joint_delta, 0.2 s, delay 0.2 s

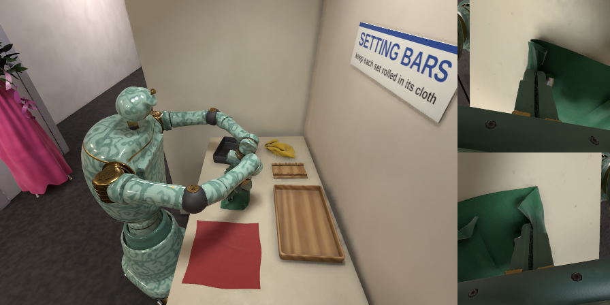R joints 102 17 -95 70 161 -127 11, 499 -87 36, -50 1 -87, -87 2 50, 2. L joints 103 15 -98 70 -106 125 101, 495 78 35, -51 0 -86, 86 0 -51, 2. Torso joints 226. Base. Camera 577 -816 786, -7 82 -57, 100 5 -5

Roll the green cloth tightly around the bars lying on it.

R501499499498502498500501 L500500500499500500500501 B500500500
